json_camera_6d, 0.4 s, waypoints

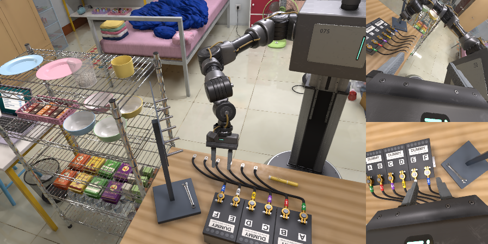R 142 160 1005, -1 97 25, -95 -9 29, 46. L 625 -182 844, -75 24 62, 11 -88 47, 110. Camera 1001, -11 -76 -64
{"right": {"position": [0.142, 0.160, 1.005], "rotation": [-0.303, 0.239, -0.922, -0.953, -0.087, 0.291], "gripper": 0.046}, "left": {"position": [0.625, -0.182, 0.844], "rotation": [-0.659, -0.418, -0.626, 0.106, -0.875, 0.472], "gripper": 0.110}}

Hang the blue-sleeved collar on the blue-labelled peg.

{"right": {"position": [0.144, 0.237, 1.016], "rotation": [-0.357, 0.286, -0.889, -0.933, -0.146, 0.328], "gripper": 0.046}, "left": {"position": [0.625, -0.182, 0.843], "rotation": [-0.658, -0.418, -0.626, 0.107, -0.875, 0.471], "gripper": 0.110}}
